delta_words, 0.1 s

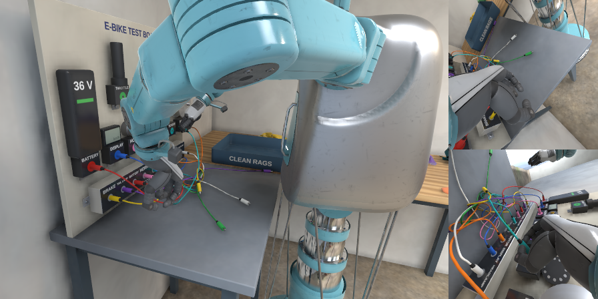R -153 247 994, -49 86 15, -31 -1 -95, 0, tips 18 36 105, 18 57 107, 6 46 62. L -131 298 491, -26 94 -22, -40 -31 -86, 13, tips 18 -28 106, 18 -66 108, 6 -44 74. Base. Camera 429, 1 30 95, 100 -4 0

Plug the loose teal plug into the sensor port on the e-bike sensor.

R left 11 down 10 away 3 tipnear 1 ccw 1 tipright 6 close 1t503521487i505480484m500500500 L right 0 close 1t500500500i500500500m500500500 B500500500
